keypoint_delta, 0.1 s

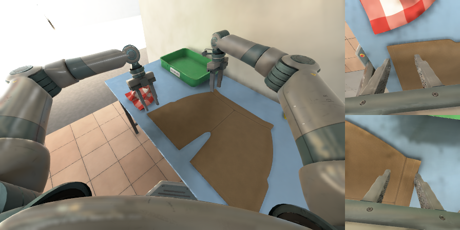R 273 471 584, 16 97 -20, 78 0 62, 58. L -114 470 428, 26 91 -31, 78 -1 62, 58. Base. Head 5 52. Camera 534, 0 79 61, 100 0 0

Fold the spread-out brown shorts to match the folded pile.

R495503503506501499503500502 L505504499502498500505497496 B500500500
